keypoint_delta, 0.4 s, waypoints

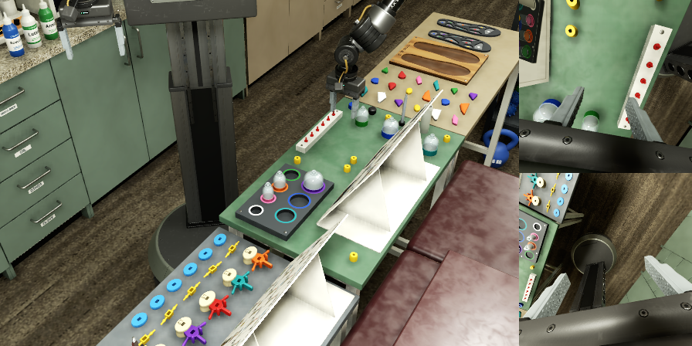R -399 633 1220, 0 100 0, -99 0 -12, 110. L 239 1006 1510, 0 100 0, -82 0 57, 62. Base. Camera 1125, -2 64 77, 100 2 0

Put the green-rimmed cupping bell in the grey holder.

R500500500 L580522598499500499499500499 B500500500
